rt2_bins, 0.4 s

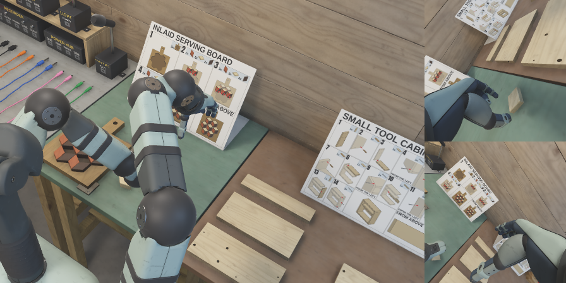R 504 -63 415, 0 0 -100, 100 0 0, 81, tips 13 -10 103, 18 89 104, 3 90 105, -11 90 102. L 501 -12 62, 0 -1 -100, -93 37 0, 25, tips 12 -13 105, 12 -65 105, 5 -36 62, -9 -34 56. Base. Camera -133 -423 1145, 61 29 -73, 53 -84 10

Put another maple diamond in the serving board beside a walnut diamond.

0 128 128 128 128 128 128 0 128 128 128 128 128 128 128 128 128 128 128 128 129 113 128 128 129 130 179 128 128 128 128 128 128 128 128 128 128 128 128 128 128 128
